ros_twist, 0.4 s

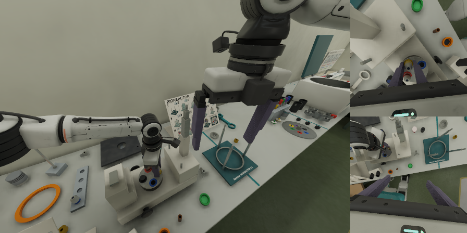R 336 -162 1161, 0 0 -100, 0 -100 0, 128. L 452 18 877, 0 -1 -100, -98 21 0, 31. Base. Head -9 35. Camera 157 -14 1373, 81 -13 -58, -16 -99 0

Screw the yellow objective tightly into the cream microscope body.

right_twist: {linear: {x: 0.000, y: 0.000, z: 0.000}, angular: {x: 0.00, y: 0.00, z: 0.00}}
right_gripper: {position: 0.128}
left_twist: {linear: {x: 0.000, y: 0.001, z: 0.002}, angular: {x: -0.01, y: -0.01, z: 2.03}}
left_gripper: {position: 0.031}
cmd_vel: {linear: {x: 0.000, y: 0.000}, angular: {z: 0.000}}
head: {pan: 0.00, tilt: 0.00}
